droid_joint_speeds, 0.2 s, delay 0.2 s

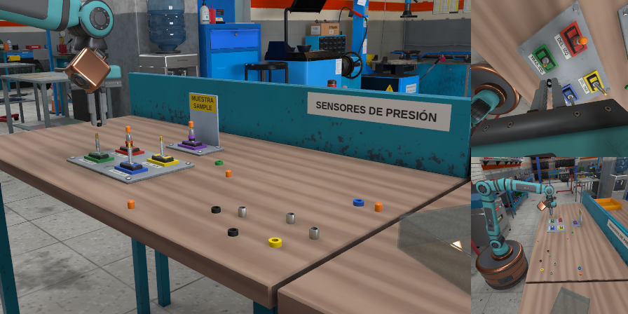R joints -24 7 95 0 78 113, 667 271 108, 0 -1 -100, 100 2 0, 10. Camera 543 -873 296, 36 90 -25, 92 -38 -2

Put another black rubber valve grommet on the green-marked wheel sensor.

[-0.03, 0.02, 0.02, 0.00, -0.04, 0.03, 0.91]
